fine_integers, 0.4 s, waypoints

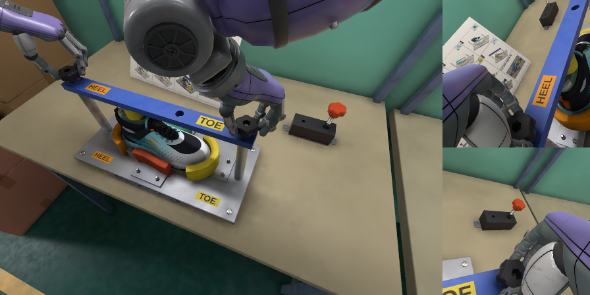R 406 -44 221, 1 0 -100, 43 -91 0, 33, tips 15 23 124, 21 71 126, 3 70 125, -12 65 122. L 564 342 222, 1 0 -100, -42 91 0, 33, tips 16 -23 124, 21 -71 126, 4 -70 125, -12 -65 122. Base. Head 0 54. Camera 163 1 491, 58 0 -81, 0 -100 0
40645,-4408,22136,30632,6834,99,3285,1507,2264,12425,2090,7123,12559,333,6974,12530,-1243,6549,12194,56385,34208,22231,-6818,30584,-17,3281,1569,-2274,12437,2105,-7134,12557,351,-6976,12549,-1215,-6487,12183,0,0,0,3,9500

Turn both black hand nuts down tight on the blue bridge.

40772,-4552,22164,30605,6805,13,3857,1484,2032,12444,2101,7517,12565,312,7340,12530,-1243,6849,12194,56393,34182,22267,-6834,30663,24,3859,1581,-1943,12463,2094,-7379,12570,328,-7215,12562,-1215,-6787,12182,4,5,1,10,9495
